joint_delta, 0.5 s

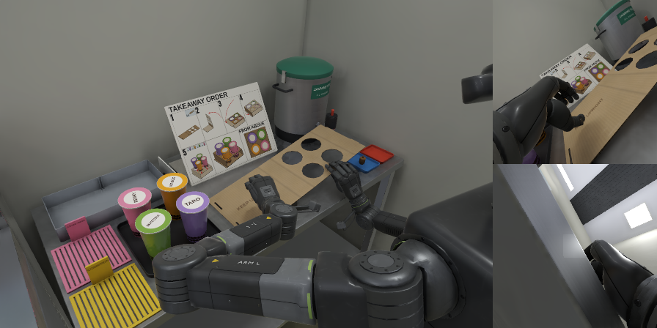R joints 28 16 -30 55 18 65 -23, 613 -165 78, 97 9 23, -25 38 89, 0, tips 16 40 124, 22 52 126, 6 50 125, -12 47 122, -28 49 109. L joints 72 50 -95 118 -16 -60 101, 552 135 102, 63 -15 -76, -76 8 -64, 34, tips 15 -22 124, 21 -71 125, 4 -72 125, -12 -74 122, -28 -75 109. Torso joints 264. Base. Camera -142 514 748, 75 -35 -56, -42 -91 0

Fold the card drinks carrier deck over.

R495505498512498483496500t503536480i496473485m500492496r501495497l500500500 L418559474479304538588502t500502500i500499500m500499500r500499500l500500500 T499 B500500500
